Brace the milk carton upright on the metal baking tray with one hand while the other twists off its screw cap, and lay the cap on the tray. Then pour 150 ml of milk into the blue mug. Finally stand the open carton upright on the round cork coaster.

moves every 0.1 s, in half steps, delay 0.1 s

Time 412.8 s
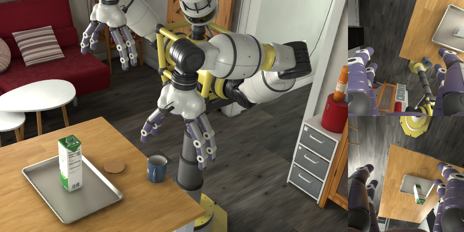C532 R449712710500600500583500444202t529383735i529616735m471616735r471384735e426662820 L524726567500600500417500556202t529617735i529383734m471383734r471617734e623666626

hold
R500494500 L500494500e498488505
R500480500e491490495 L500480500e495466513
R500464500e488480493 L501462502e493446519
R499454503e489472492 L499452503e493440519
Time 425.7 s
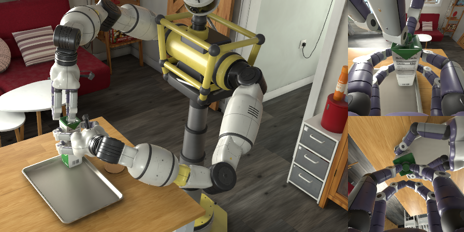C532 R409755650491600496530499405020t529477733i529523733m471511728r471490729e438689768 L417780651442534574579500561061t529543734i529456734m471456734r471544734e571796613

hold
hold
R500502496498490501500
R502502495498480501500
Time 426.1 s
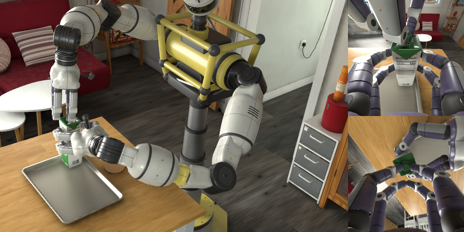C532 R409755650491600495532499405020t530478734i529524734m471511729r471491729e437689768 L417780651442534574579500561061t529543734i529456734m471456734r471544734e571796613

R503502492498472501500
R503502492500468500500
R505502491500466500500
R505502491499462503500
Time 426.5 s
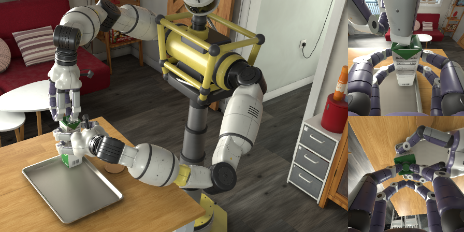C532 R410755649492600494550499413020t530478734i529524734m471511729r471491729e437689768 L417780651442534574579500562061t529543734i529456734m471456734r471544734e571796613

R507500492499462503500
R507500492498462501500
R507502492500458500500
R507502492500454500500
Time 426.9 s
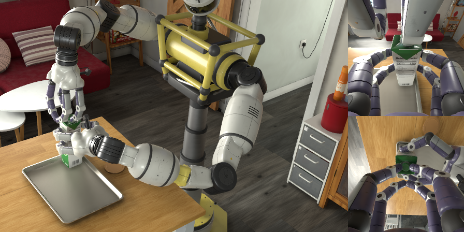C532 R411755647493599492572499431020t530478734i529524734m471511729r471491729e436690768 L417780651442534574579500562061t529543734i529456734m471456734r471544734e572796613

R510500493498450501500
R510500493499450503500
R507500497499468503500
R503502496500490500500
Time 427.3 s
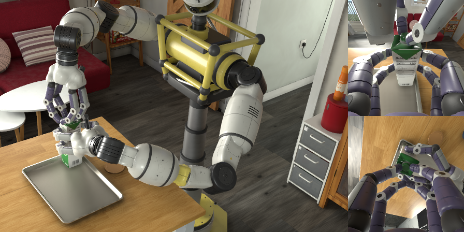C532 R413755646495599490592500461020t530478734i529524733m471511729r471491729e435691769 L417780651442534574579500561061t529543734i529456734m471456734r471544734e571796613

hold
R500502500
hold
R502500499500494500500
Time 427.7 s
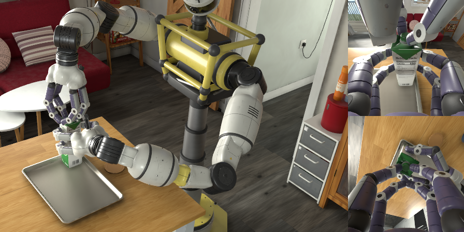C532 R413755646496599490593500462020t530478734i529524733m471511729r471491729e435692768 L417780651442534574579500561061t529543734i529456734m471456734r471544734e571796613

R509502496500460500500
R518502496501424502500
R521500499499406503500
R522500500499402503500
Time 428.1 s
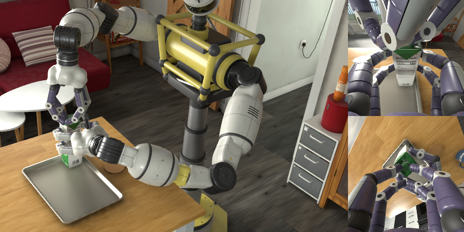C532 R416755645499599490600501499020t530477734i529523733m471511729r471491729e435693768 L417780651442534574579500561061t529543734i529456734m471456734r471544734e571796613

R520502506501404502500
R520502510501406502500
R518502514501404502500
R514502515501404502500
